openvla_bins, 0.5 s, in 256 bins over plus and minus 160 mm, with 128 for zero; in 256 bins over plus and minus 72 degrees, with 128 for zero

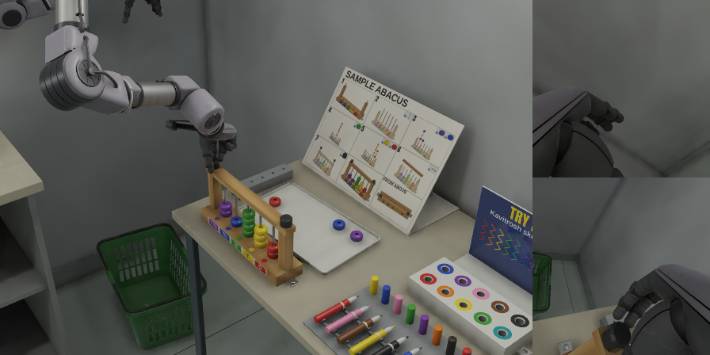R -129 -38 1695, 1 84 55, 19 -54 82, 41, tips 15 19 124, 23 75 125, 5 75 125, -11 40 65, -27 38 59. L -394 -514 2189, 0 83 55, -81 33 -49, 96, tips 15 12 123, 26 -105 124, 5 -106 125, -16 -106 122, -40 -102 103. Base. Camera 1073, 0 -83 -55

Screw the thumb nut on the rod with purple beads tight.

128 128 128 128 42 70 110 128 128 128 128 128 128 128 128 128 128 128 128 128 128 128 128 128 128 128 128 128 255 128 128 128 128 128 128 128 128 128 128 128 128 128 128 128 128 128 128
